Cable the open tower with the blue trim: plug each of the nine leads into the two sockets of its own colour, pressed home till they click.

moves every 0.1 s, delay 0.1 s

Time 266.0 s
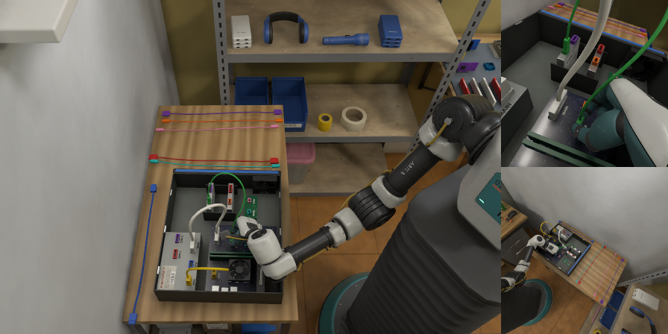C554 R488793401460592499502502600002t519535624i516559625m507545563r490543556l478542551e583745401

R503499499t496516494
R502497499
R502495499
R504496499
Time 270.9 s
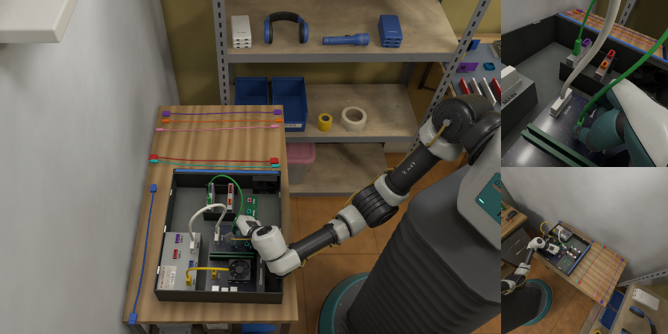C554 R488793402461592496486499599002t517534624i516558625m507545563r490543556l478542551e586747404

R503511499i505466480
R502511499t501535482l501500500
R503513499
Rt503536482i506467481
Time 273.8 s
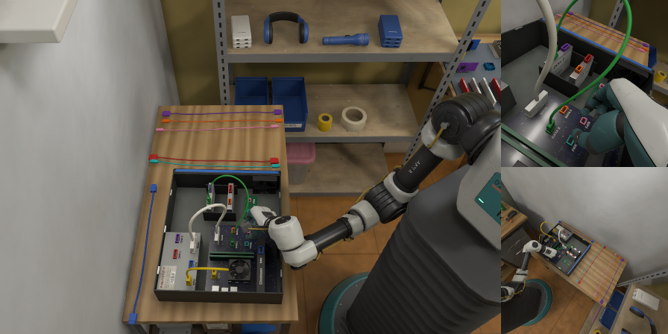C554 R501786406462592496486499599011t516529624i515566625m506543574r490540566l478539559e598751410

hold
hold
hold
R500499500
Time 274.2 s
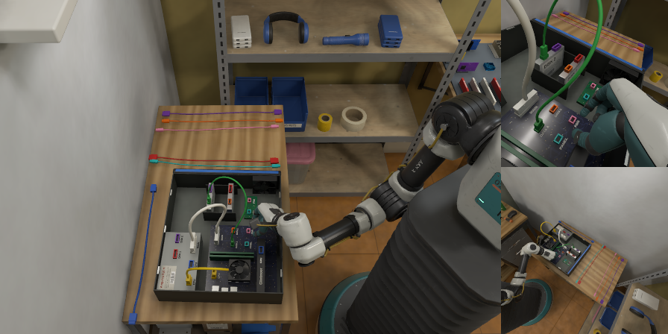C554 R505784407462592496486499599011t516529624i515566625m506543574r490540566l478539559e601752412

hold
R500499500
hold
R500499499
hold
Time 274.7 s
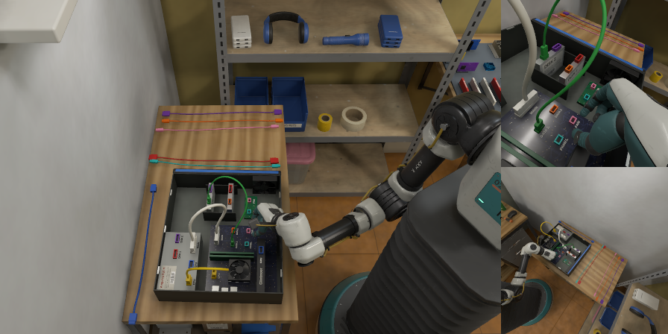C554 R505785407462593496486499599011t516529624i515566625m506543574r490540566l478539559e601752412

hold
R504491504t500499500i500501500
R506483510t500508498i501493498m500501499r500500499
R506482525502500499500t500501500i500498500m500501500r500501500
R503487540504500499500t501511497i501490497m500500499r500501499l501500499
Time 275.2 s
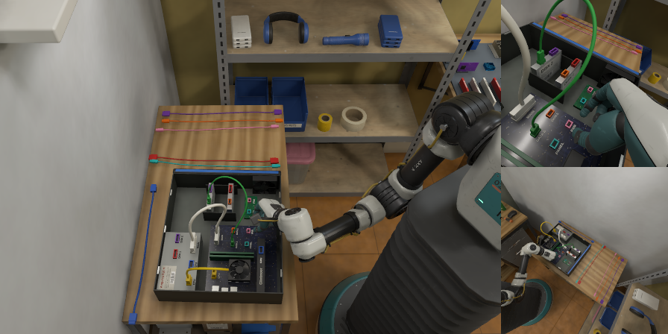C554 R506781410462593496486499599006t516532623i516563624m506543574r490540565l478539559e601752414

R500491553506500498500t502522492i503479492m500500497r500500497l501500497
R498491559507499498500t500503500i500498500m500499500r500499500l501500500
R498486561508498497500t499488504i498511504m500500502r500500502
R498481560509497497500r500500502l500500502
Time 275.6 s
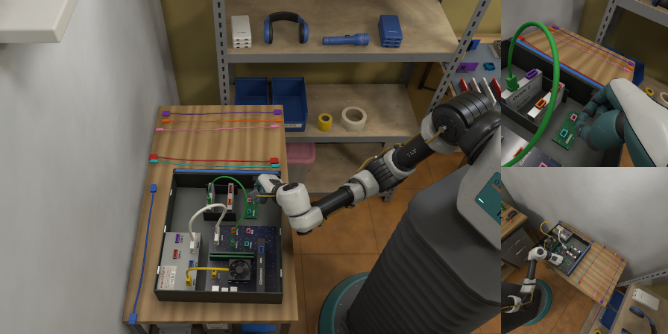C554 R505777432465594503485491598000t516540622i517555623m506543573r490540564l479539558e600749434

R497475557510495496500
R496471554511494495500
R495467545511493493500
R495467535511493493500
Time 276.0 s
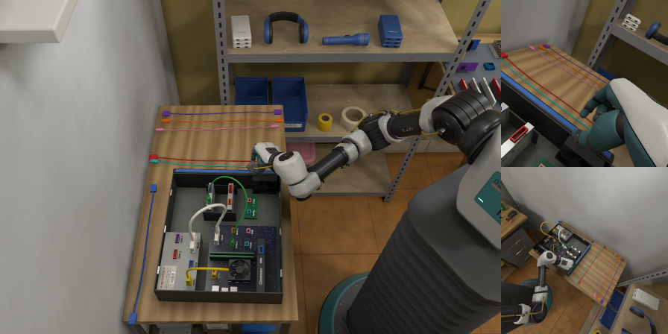C554 R504768456470594514477478595009t515529625i515563625m506544575r490540566l479539559e596735461

R496472523509494494500
R498480513507496495500
R499488505
hold
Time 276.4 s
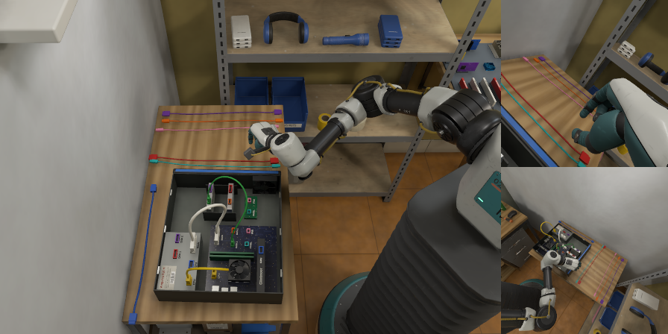C554 R503758466476594523467470590010t515529625i515564625m506544575r490540566l479539559e589716477

hold
hold
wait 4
B500497502
B501491507
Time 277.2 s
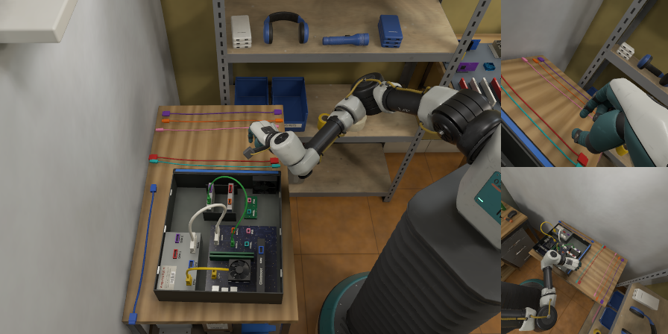C554 R503757466476594523467470590010t515529625i515564625m506544575r490540566l479539559e589714478

B503482515
B505472524
B507463531
B508456536
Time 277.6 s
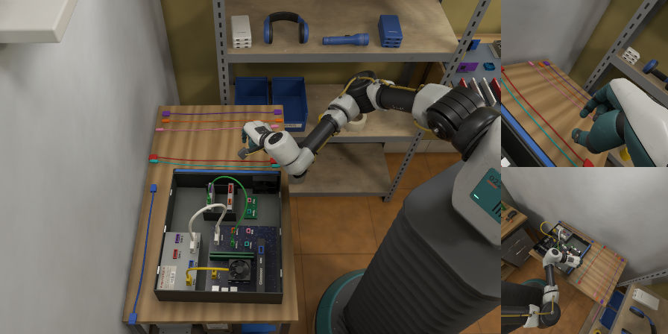C554 R496757465475594522464470588010t515529625i515564625m506544575r490540566l479539559e580714481

B508453538
B508453539
B509454539
B508456537
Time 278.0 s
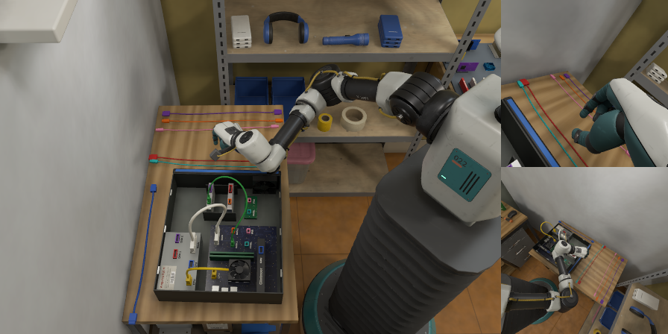C554 R473758464473594519455470584010t515529625i515564625m506544575r490540566l479539559e557714488

B507462532
B505469526
B504478519
B502488510
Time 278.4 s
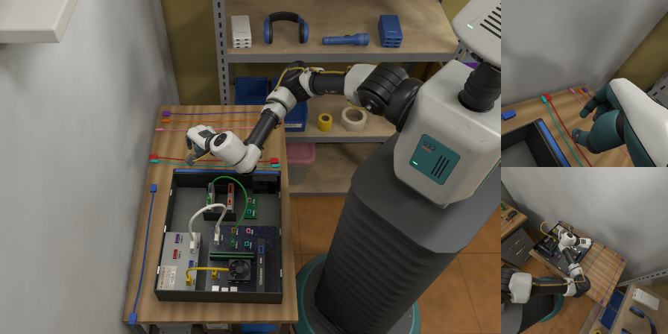C554 R454758459472594517447470579010t515529625i515564625m506544575r490540566l479539559e536714491

R503497497
hold
hold
hold
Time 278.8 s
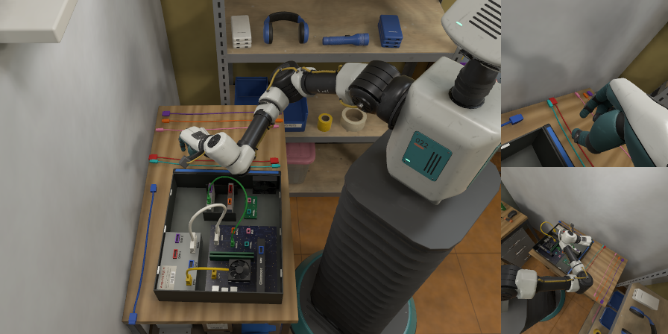C554 R452757457471594516446470578010t515529625i515564625m506544575r490540566l479539559e532715491

hold
hold
hold
hold
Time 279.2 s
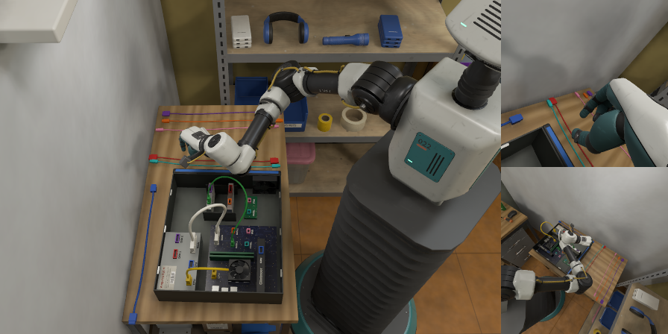C554 R451758457471594516446470578010t515529625i515564625m506544575r490540566l479539559e532715491

hold
R504506504501500497500
R507514512502501492500
R512524522503502487500
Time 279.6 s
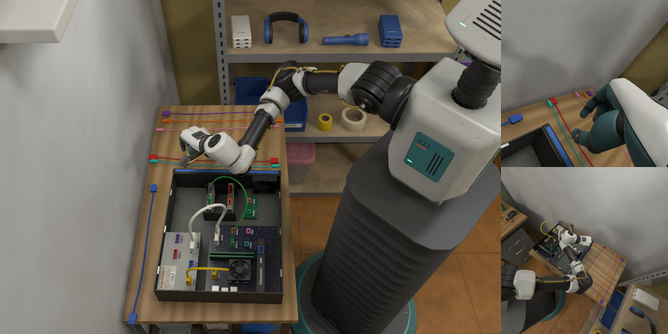C554 R452758458472595517445470578010t515529625i515564625m506544575r490540566l479539559e532714491

R516530528504503484500
R522534535505504481500
R527534539505505479500
R530531542505506479500
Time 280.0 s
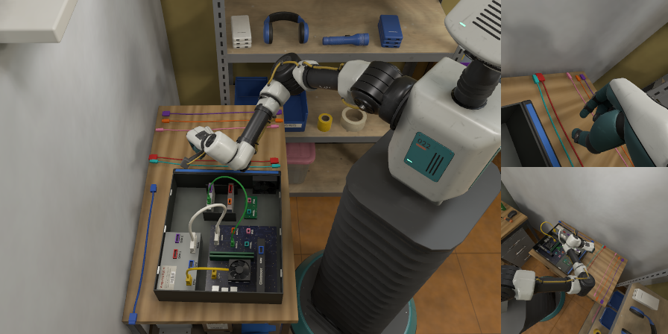C554 R459771470494597523443478579010t515529625i515564625m506544575r490540566l479539559e532710495

R533529545505507479500
R535524546504508479500
R537519546504510480500
R539514546504511480500
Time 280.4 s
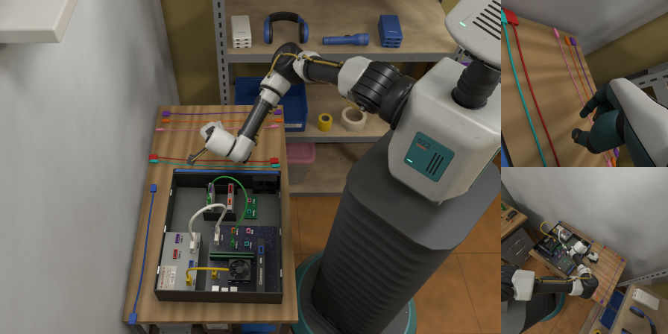C554 R473783488525593528446489583010t515529625i515564625m506544575r490540566l479539559e532703499

R541510547504512481500
R541504547504512482500
R544500547504514482500
R545494545504516482500
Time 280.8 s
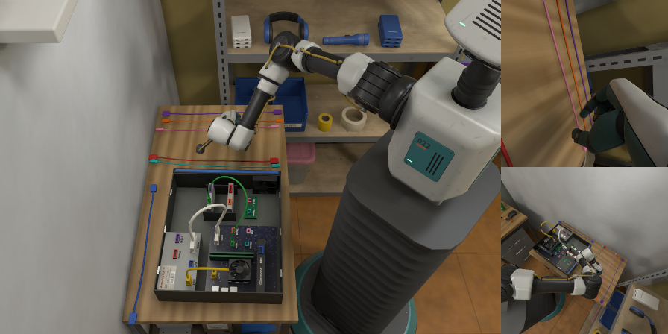C554 R490788508553581526458498591010t515529625i515564625m506544575r490540566l479539559e530695501

R546489544504518483500
R545483543504520485500
R543481540504520487500
R533489530503515492500
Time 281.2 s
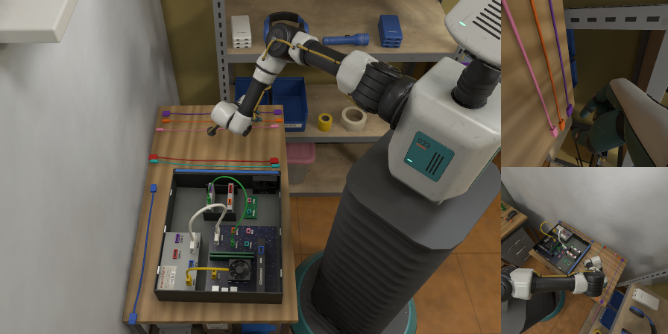C554 R509785527575564514482500598010t515529625i515564625m506544575r490540566l479539559e527687501

R522501517502509496500
R514509505501504498500
R510510497
R505505495
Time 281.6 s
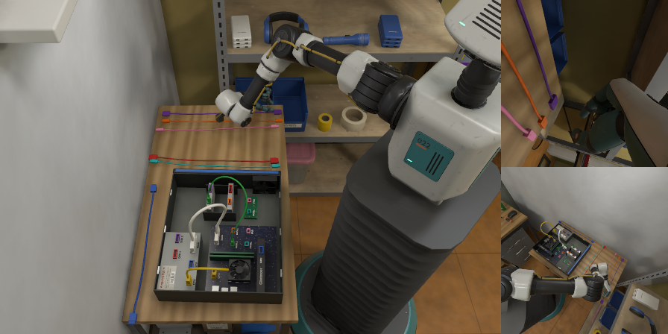C554 R519785536581558503498498600010t515529625i515564625m506544575r490540566l479539559e533692504

R502500496
hold
hold
hold
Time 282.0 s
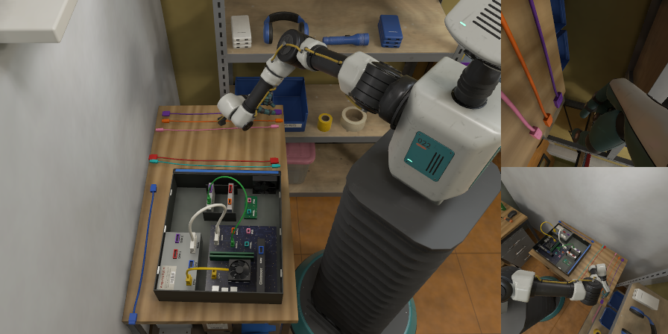C554 R520787535582558503498497600010t515529625i515564625m506544575r490540566l479539559e535696504

hold
R501496498
R501495498
hold
hold
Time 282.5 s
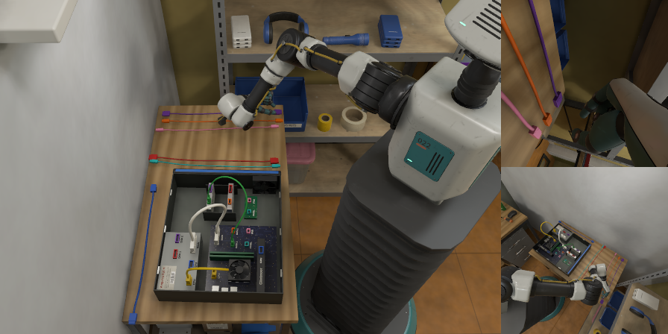C554 R520787535582558503498497600010t515529625i515564625m506544575r490540566l479539559e535695504

R501497498
hold
R500499500
R497503503500500501500
R496510505
R499517503501500500500
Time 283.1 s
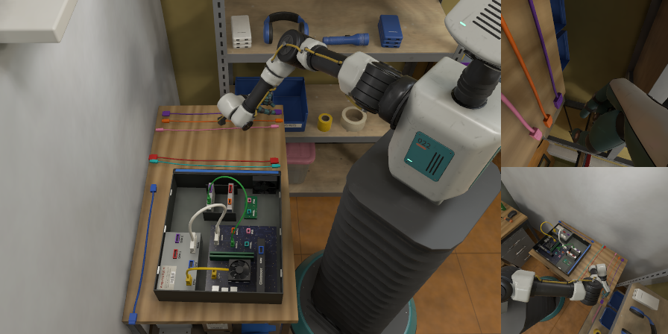C554 R520788535581558503498498600010t515529625i515564625m506544575r490540566l479539559e536697504

R503522499
R504522497500500499500
R503518497
R502514497
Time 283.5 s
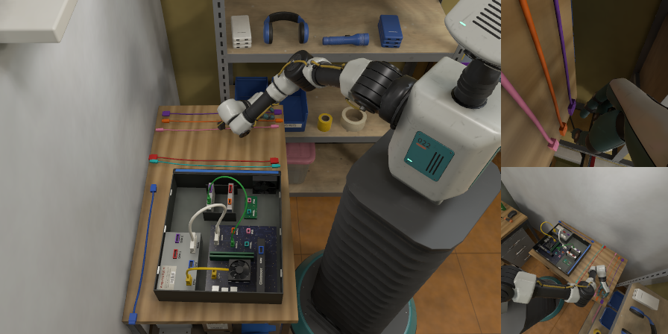C554 R520796537582558503498497600010t515529625i515564625m506544575r490540566l479539559e542714499

R502508497501500500500
hold
hold
hold
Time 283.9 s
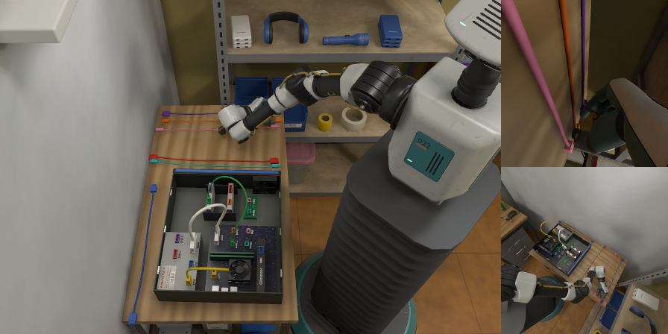C554 R520801536582557503499497600010t515529625i515564625m506544575r490540566l479539559e543721493

hold
R500498495
R500498492500499500500
R501498490
R501497491
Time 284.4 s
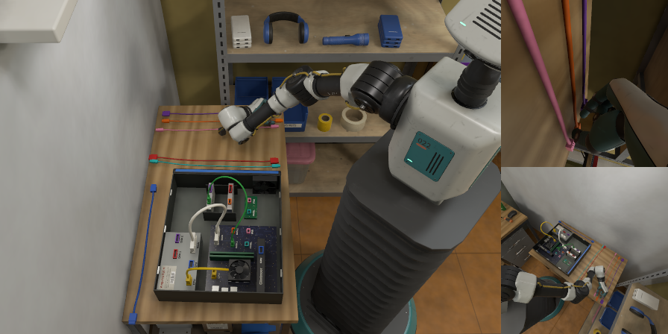C554 R520801535582557503498497600009t515529625i515564625m506544575r490540566l479539559e543721494

R501497494
hold
R503498500
R504498502
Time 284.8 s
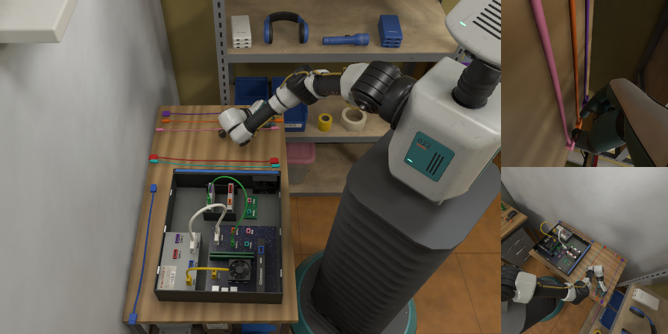C554 R520801533582557504497497600009t515529625i515564625m506544575r490540566l479539559e544721494

R506498503
R506498503
R506498502
R506499500
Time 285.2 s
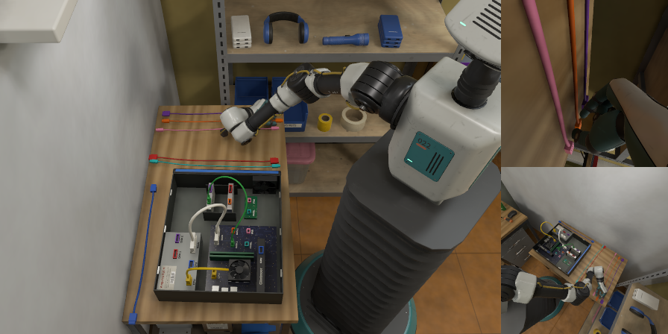C554 R522802534582557504498497600010t515529625i515564625m506544575r490540566l479539559e544720495

R507499499
R507499498
R505500499
hold
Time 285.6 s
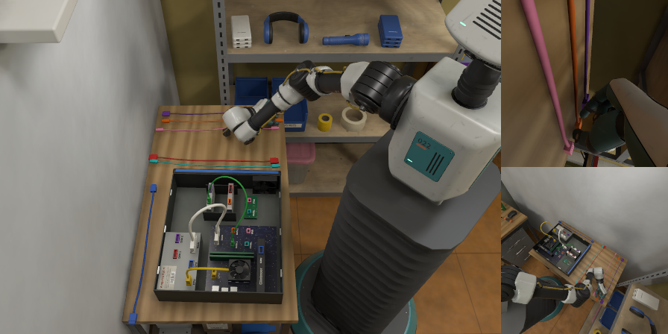C554 R524802535582557504497497600009t514529625i515564625m506544575r490540566l479539559e546719497

R501500498t502500499
hold
Rt503501499i500501500
Rt503501500
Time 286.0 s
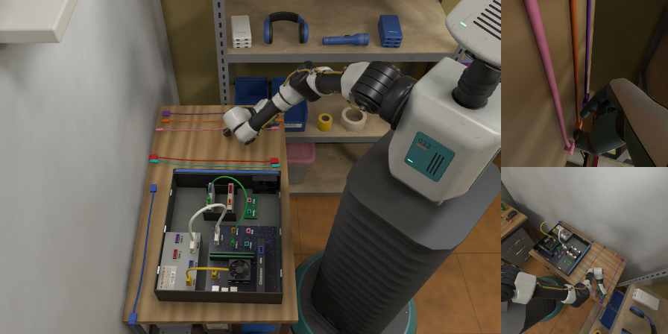C554 R524802535582557504497497600010t513529624i515564625m506544575r490540566l479539559e546719496

Ri500499500
R501500498t502505500i501494499m500500498r500500499l500500499
R501501498t503509498i502490497m500500497r500500497l501500497
Rt503510498m500500497
Rt502506499i501491498m500500497r500500497l501501497
R501501497499500501500t502503499i501493498m500500497r500500497
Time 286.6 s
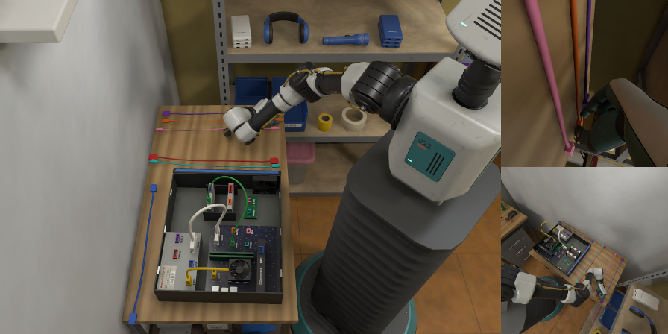C554 R524802535582557504497496600003t514534623i515561625m506544572r490540563l479539557e546720496

Rm500500497l500500498
Rt502504499i501492498m500500497r500500497l500500498
Rm500500497l500500498
Rm500500497r500501497l500501498
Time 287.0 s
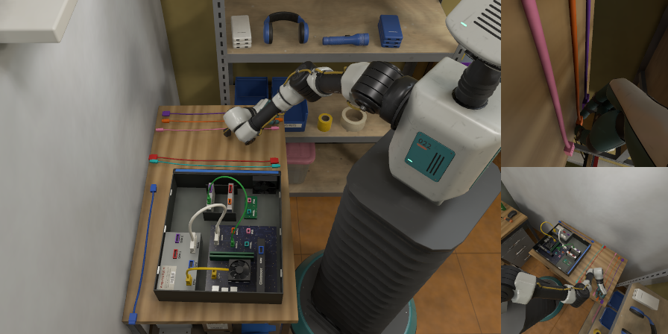C554 R524802535582557504497496600003t514534623i515561625m506544568r490540560l479540554e546720496

hold
R501498499500500500500m500500497l500501498
R501497498r500501499
R501497497499500500500
